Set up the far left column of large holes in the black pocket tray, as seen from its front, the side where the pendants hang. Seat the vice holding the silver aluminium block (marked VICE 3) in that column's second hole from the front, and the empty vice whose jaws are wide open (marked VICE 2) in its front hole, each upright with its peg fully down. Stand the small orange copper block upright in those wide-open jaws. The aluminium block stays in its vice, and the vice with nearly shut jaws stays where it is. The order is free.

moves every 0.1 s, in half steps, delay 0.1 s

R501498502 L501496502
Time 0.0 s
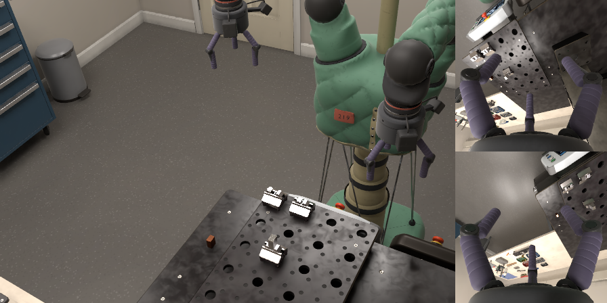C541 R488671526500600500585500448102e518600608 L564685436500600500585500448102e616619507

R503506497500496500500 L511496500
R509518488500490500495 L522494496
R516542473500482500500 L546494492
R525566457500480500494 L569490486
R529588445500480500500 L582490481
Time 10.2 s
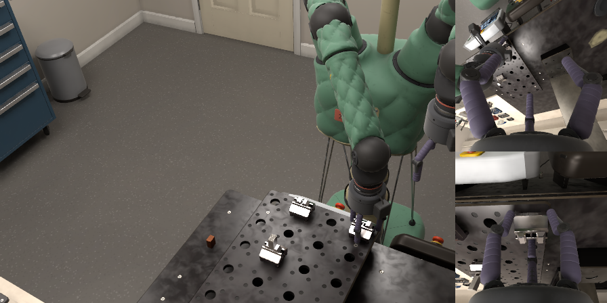C541 R558753455500600500600500498062e547655534 L585682431500600500585500448102e627616508

hold
hold
R499488503
R499474503
R496450501498500501500
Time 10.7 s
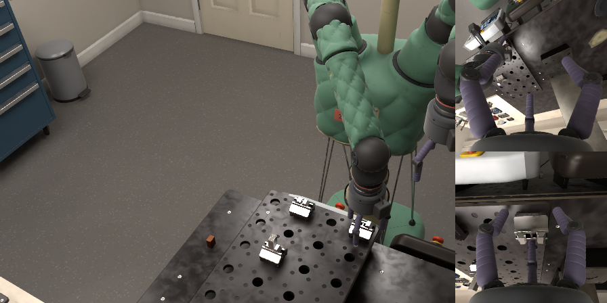C541 R558752455500600501600500498080e547654534 L585682431500600500585500448102e627616508

R492424501494500502500
R471412496491500503500
R440420486489500506500
R411444477489500506500
R391468469491500505500
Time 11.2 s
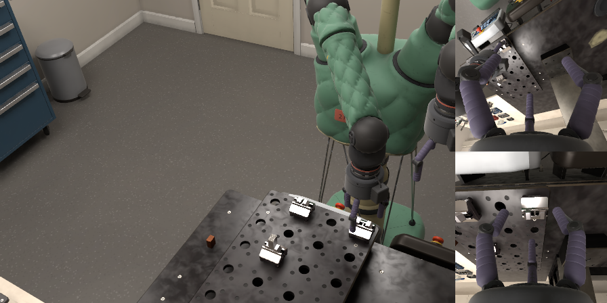C541 R551737453497600495600503498080e543645538 L585682431500600500585500448102e627616508

R382482468489502506500
R380488467490500508500
R380488467488500509500
R380488469488500509500
R380488469488500507500
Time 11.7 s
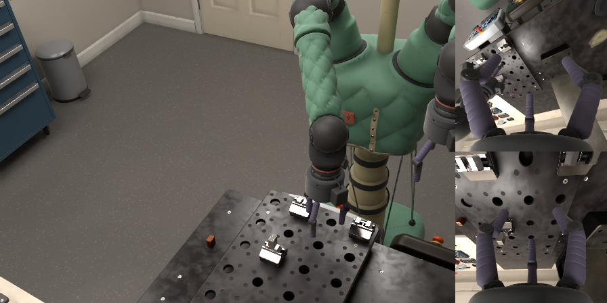C541 R525734445493599488600507497080e533651538 L585682431500600500585500448102e627616508

R383490470488500507500
R394500472488500507500
R416518479488500509500
R444530486490500508500
R470532494491500505500
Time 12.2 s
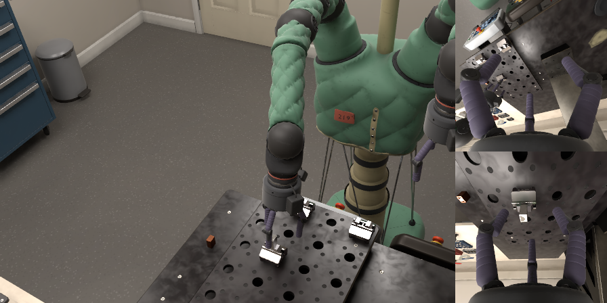C541 R503735438488597480599512496080e526660536 L584682431500600500585500448102e627616508

R489524500
hold
R499502504
hold
hold
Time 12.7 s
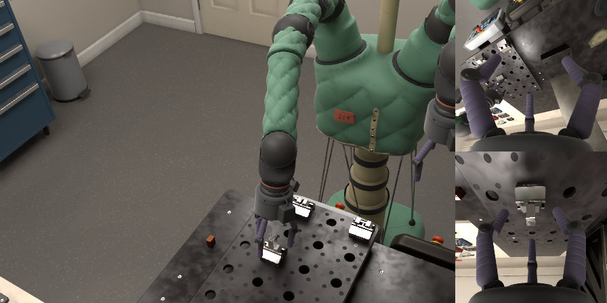C541 R500740437486596477599513496080e525661536 L585682431500600500585500448102e627616508

hold
R499512504
R499530504
R500548506
R499552504
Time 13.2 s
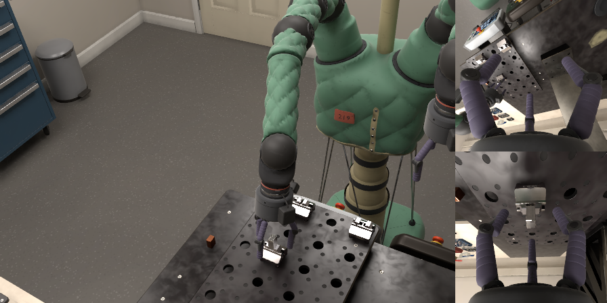C541 R500743438486596477599513496080e525664536 L585682431500600500585500448102e627616508

R499544504
R499534504
R499516504
hold
hold
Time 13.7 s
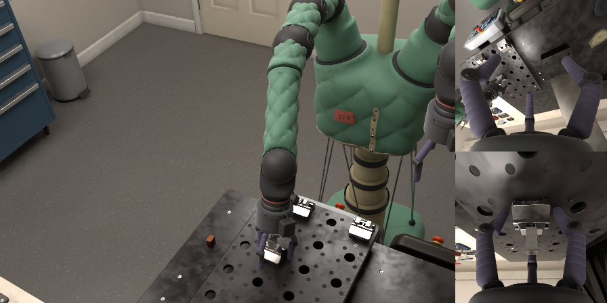C541 R500752438486596477599513496080e524668535 L585682431500600500585500448102e627616508

R501496504500500500460
R501496504500500500460
R501496504498500501460
R499496504
hold
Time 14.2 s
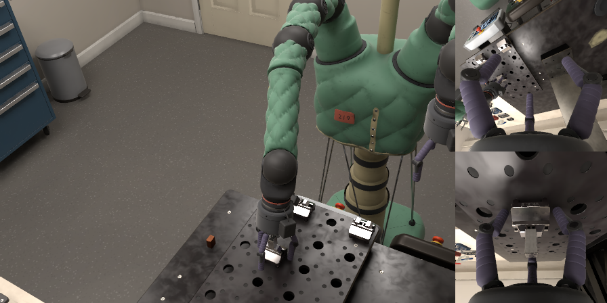C541 R500752437486596476599514496080e524667535 L585682431500600500585500448102e627616508

hold
hold
R499496504500500500460
R499496504500500500460
R499496504500500500490
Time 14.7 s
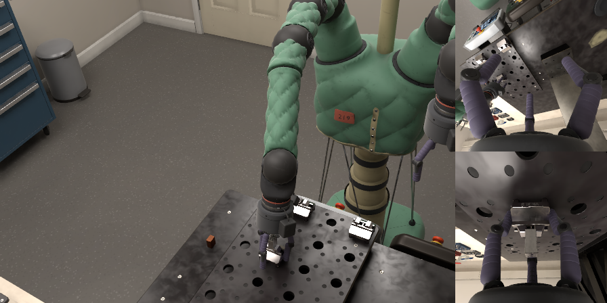C541 R500752437486596476599514496061e524667535 L585682431500600500585500448102e627616508

R499496504500500500490
R499496504500500500490
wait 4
R499486504
R499474504
R499450504
R501428504
R504404505
R506400506
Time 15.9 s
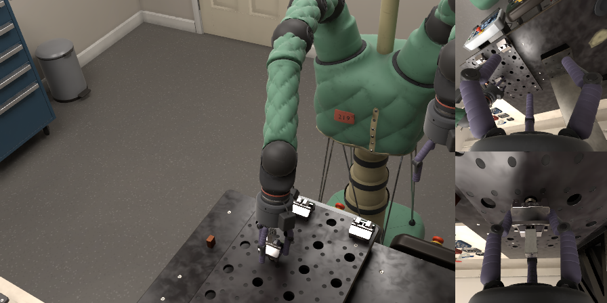C541 R500742438486596476599514496061e525661536 L585682431500600500585500448102e627616509

R503422503
R501458504
hold
R501494504
hold
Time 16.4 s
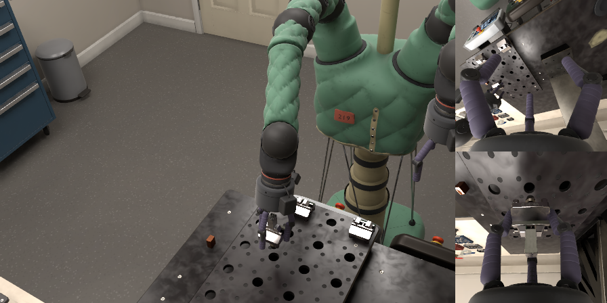C541 R501733437486596476599514496061e525657537 L584682431500600500585500448102e627616508

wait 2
R500494506
R500494506
hold
R500492506
R500492506
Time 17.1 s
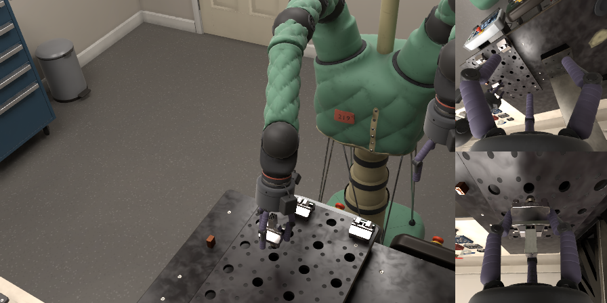C541 R501733438486596476599514496061e525657537 L585682431500600500585500448102e627616509

hold
hold
R529470502
R562452501
R597456497
R614482497
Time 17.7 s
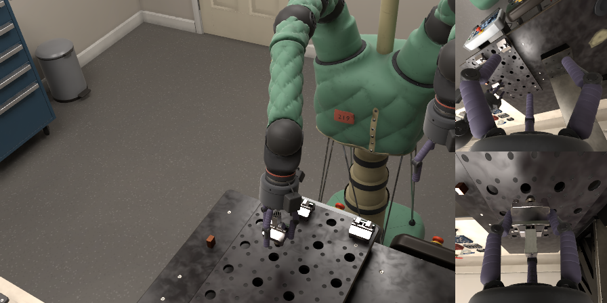C541 R507729437486596476599514496061e529652538 L584682431500600500585500448102e627616509

R619506495
R619514495502500499500
R617516494
R611516496
R591526499
